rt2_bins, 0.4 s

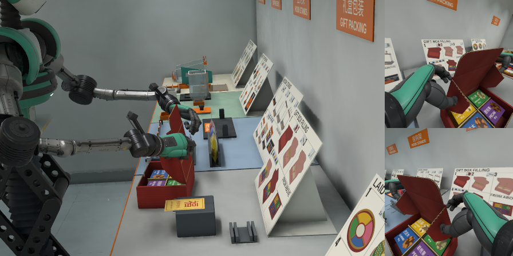R 482 -130 182, 12 74 -67, 95 10 29, 45, tips 16 17 125, 23 77 125, 6 77 125, -10 41 66, -22 39 59. L 519 87 185, -12 -73 -67, -88 39 -27, 45, tips 15 -16 125, 24 -77 125, 7 -76 125, -10 -40 66, -22 -39 59. Base. Camera 426 -1728 697, 6 96 -26, 99 -8 -6

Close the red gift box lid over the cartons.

0 102 132 109 123 95 130 138 128 129 128 128 128 128 128 128 128 128 128 128 128 128 128 100 133 109 121 90 127 137 128 128 128 128 128 128 128 128 128 128 128 128 128 128 128 128 128 128
